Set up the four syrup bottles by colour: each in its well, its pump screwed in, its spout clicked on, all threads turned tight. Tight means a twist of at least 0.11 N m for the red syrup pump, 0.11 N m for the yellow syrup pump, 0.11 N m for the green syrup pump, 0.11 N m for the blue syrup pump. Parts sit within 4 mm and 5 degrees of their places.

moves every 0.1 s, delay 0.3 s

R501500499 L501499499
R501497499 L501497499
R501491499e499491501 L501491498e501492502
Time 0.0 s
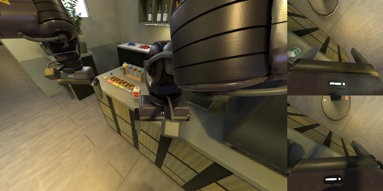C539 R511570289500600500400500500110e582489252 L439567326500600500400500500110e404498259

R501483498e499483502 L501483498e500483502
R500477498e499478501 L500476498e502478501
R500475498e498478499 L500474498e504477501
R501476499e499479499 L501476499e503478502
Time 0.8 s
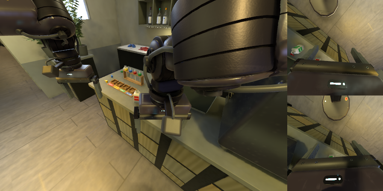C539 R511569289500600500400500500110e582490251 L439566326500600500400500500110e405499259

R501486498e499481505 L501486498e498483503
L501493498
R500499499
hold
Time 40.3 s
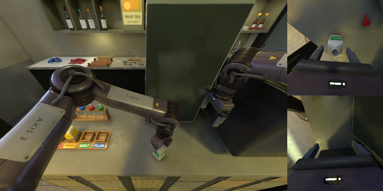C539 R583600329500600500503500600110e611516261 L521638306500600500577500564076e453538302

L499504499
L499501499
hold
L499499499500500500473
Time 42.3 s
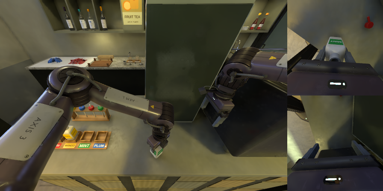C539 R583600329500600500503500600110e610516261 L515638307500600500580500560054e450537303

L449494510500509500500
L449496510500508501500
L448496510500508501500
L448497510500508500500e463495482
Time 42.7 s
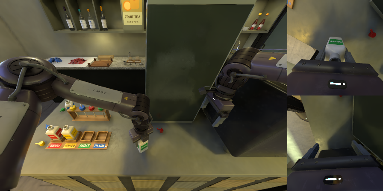C539 R583600329500600500503500600110e611516260 L494634312501600500588499548054e430531300

L447498510500508500500e464495480
L447499510500508500500e463504480
L447500510500508500500e462511479
L448500511500508500500e465515479
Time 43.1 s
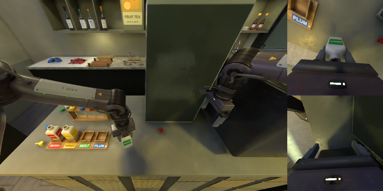C539 R583600329500600500503500600110e611516260 L471633317500600500593500537054e412528293

L448499511500508501500e469515479
L448500510500508501500e474511479
L448501510501508501500e479506479
L448500510501508500500
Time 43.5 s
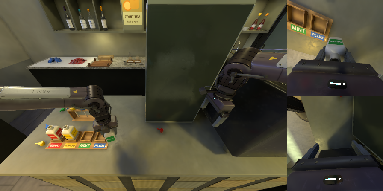C539 R584600329500600500503500600110e611516260 L448633322501600500597499525054e395532283

L449501510500508500500e484511483
L449502510500508501500e487512487
L451503510500508501500e491508490
L461504508500507500500
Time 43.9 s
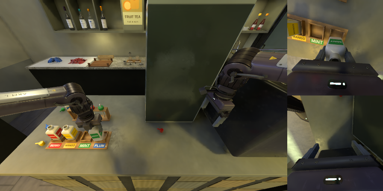C539 R584600329500600500503500600110e612516260 L425633327501600500599499513054e384535272

L473504505500505500500
L486502502501503501500e499507501
L496501500e499507501
hold
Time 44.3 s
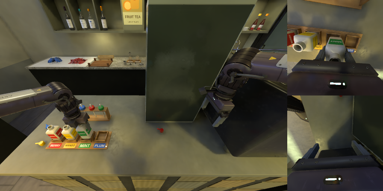C539 R584600329500600500503500600110e612516260 L406635331501600500600499502054e380540267

L501499499500500500500
hold
hold
hold
hold
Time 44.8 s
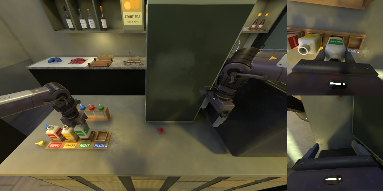C539 R584600329500600500503500600110e612516261 L404636332500600500600500500054e378542266

L501499498
L502499498
hold
L501499499
L501499499
hold
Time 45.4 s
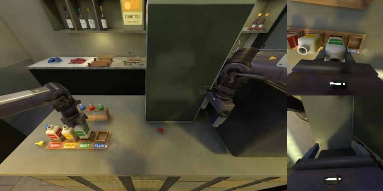C539 R584600329500600500503500600110e612516260 L404636332500600500600500500054e378542266

L500501499
L500508499
L500515499
L500516499
L501514498
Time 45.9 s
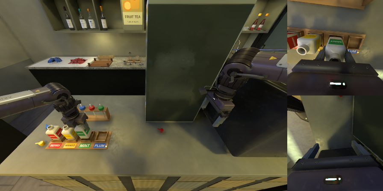C539 R584600329500600500503500600110e612516261 L404637332500600500600500500054e378542266

L500511498e500509503
L500506499500500500518e500509503
hold
hold
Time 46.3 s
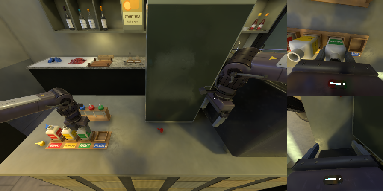C539 R584600329500600500503500600110e612516260 L404644331500600500600500500054e379544268

hold
hold
hold
hold
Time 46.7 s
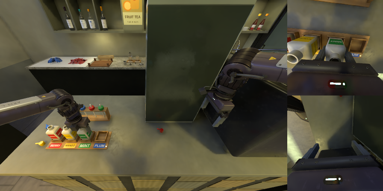C539 R584600329500600500503500600110e612516261 L404645332500600500600500500062e378547268

hold
L500491499
L500482499
L501471499
L501462499
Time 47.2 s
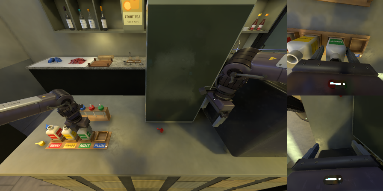C539 R584600329500600500503500600110e612516261 L404645332500600500600500500072e379547268

L501460499
L500465498
L500475499
L500484499e503492502
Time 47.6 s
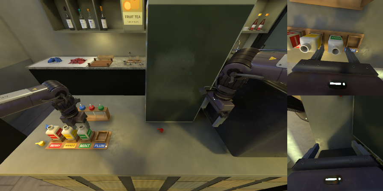C539 R584600329500600500503500600110e612516261 L404631332500600500600500500072e378544265

L500492499
hold
hold
hold
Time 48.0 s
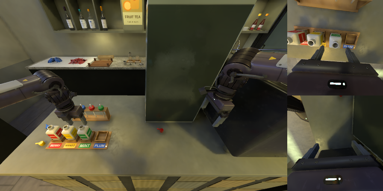C539 R584600329500600500503500600110e612516261 L404621332500600500600500500072e377540264

B500504501
B501510502
B501518502
B501525503
B502533505
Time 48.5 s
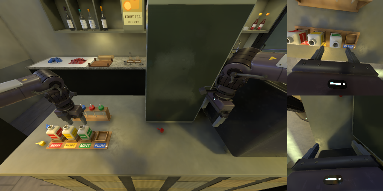C539 R583600329500600500503500600110e611516260 L404621332500600500600500500072e377540264

B502539507
B502544507
B503548507
B503553508
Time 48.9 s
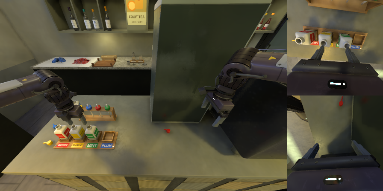C539 R583600329500600500503500600110e613516260 L403621332500600500600500500072e379540264

B503556509
B503559509
B503561509
B503562510
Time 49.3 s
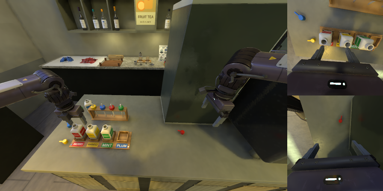C539 R583600329500600500503500600110e614516260 L404621332500600500600500500072e380540264

B503562510
B503562509
L501499499 B503560509
B503557509
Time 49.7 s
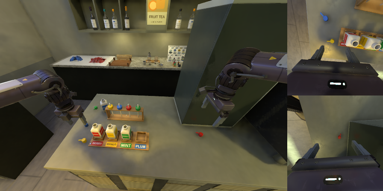C539 R584600329500600500503500600110e615516260 L404621332500600500600500500072e382540264

B503554509
B503550508
B503545507
B502540506
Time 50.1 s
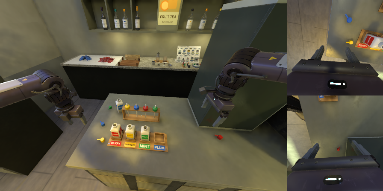C539 R584600329500600500503500600110e615516260 L404621332500600500600500500072e382540264

B502534505
B502527504
B501520503
B500513502
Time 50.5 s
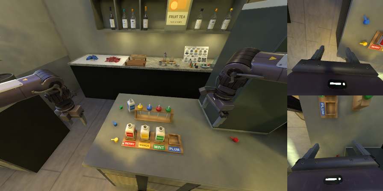C539 R584600329500600500503500600110e615516260 L405621332500600500600500500072e381540264

B500506501
hold
hold
hold
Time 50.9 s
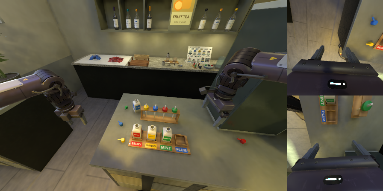C539 R584600329500600500503500600110e613516260 L405621332500600500600500500072e379540264

hold
hold
hold
hold
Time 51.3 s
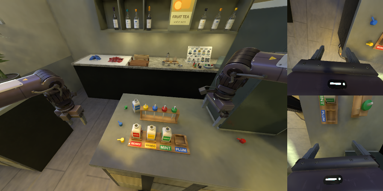C539 R583600329500600500503500600110e611516261 L404621332500600500600500500072e377540264

hold
R496503506500499500460 L501492496
R490507514500498500460 L501485493e501491497
R483511523500497500460 L501480491e502483494
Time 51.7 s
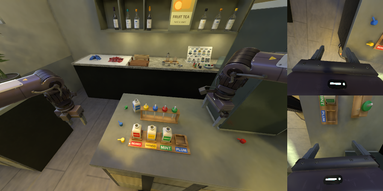C539 R584600329500600500503500600110e612516261 L404621332500600500600500500072e378540264

R478515529500496500500e478505535 L501477489e503480492
R475517534501495500460e477511538 L500481491e503483494
R474518536501495501461 L500487494e503489498
R474518536501495501500 L501494496e503494501
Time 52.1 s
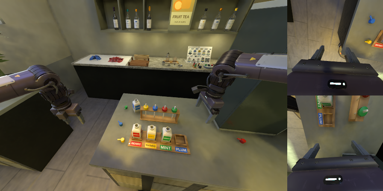C539 R578604337500600499499501600100e607516268 L404614329500600500600500500072e377536262

R474518536501495500500e467519536
R475517535501495500500e465522535
R477517532500495500500
R482513525501496500500
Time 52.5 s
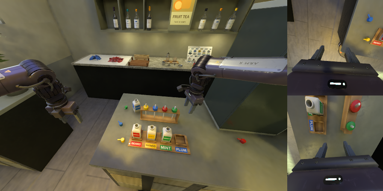C539 R566612353500600500492500600054e595520283 L405610327500600500600500500072e378531258

R487508517501497501500
R494504509
R498502503
hold
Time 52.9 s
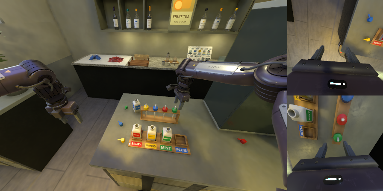C539 R557619366500600499485501599054e581528295 L405610326500600500600500500072e378531258

hold
hold
hold
hold
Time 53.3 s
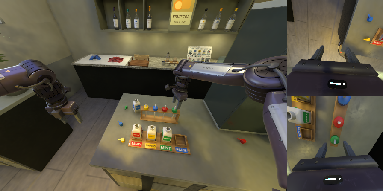C539 R555620369499600500484500599054e577530297 L405610327500600500600500500072e378531258

R502499498
R504500498
hold
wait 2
R502508498
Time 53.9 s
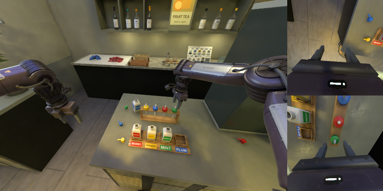C539 R556620368499600500484500599054e578530297 L405610327500600500600500500072e378531258

R502517497
R503524497500500499500
R502526498e499521507
R501521499e500520506
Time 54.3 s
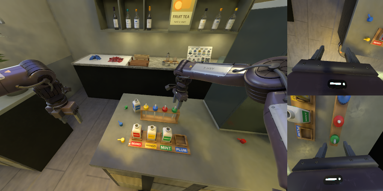C539 R556621369499600500484500599054e578530297 L405610327500600500600500500072e378531258

R502514498
R502506498
hold
hold
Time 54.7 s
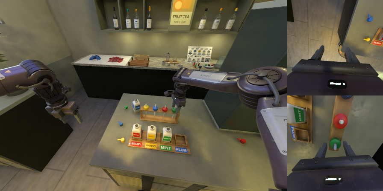C539 R557632368500600500484500599054e579537299 L405610327500600500600500500072e378531258

R501499498500500500474
hold
R501499499
hold
